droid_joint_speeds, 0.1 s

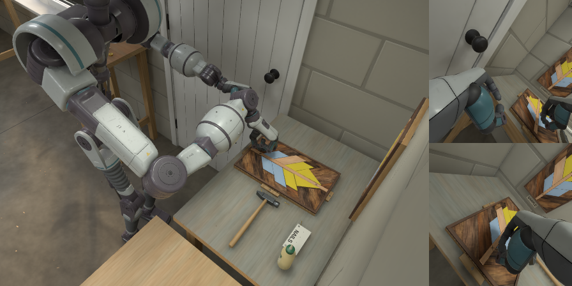R joints 68 12 -82 98 24 -95 73, 611 151 912, -4 -16 -99, 100 6 -5, 0, tips 24 49 133, 28 65 135, 9 55 81. L joints -29 40 10 127 9 -18 106, 470 349 937, 63 -67 -40, -72 -69 1, 2, tips 24 -42 134, 27 -74 136, 9 -54 93. Torso joints 557. Base. Camera 787 -750 1897, -27 63 -73, 90 43 3

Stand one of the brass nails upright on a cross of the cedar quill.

[0.01, 0.07, 0.27, -0.14, 0.65, 0.27, -0.55, 1.00, 0.000, 0.000, 0.000, 0.000, 0.000, 0.000, 0.000, 0.000, 0.000, 0.00, 0.00, 0.00, 0.01, 0.00, 0.00, 0.00, 0.98, 0.000, 0.000, 0.000, 0.000, 0.000, 0.000, 0.000, 0.000, 0.000, 0.000, 0.000, 0.000, 0.00]
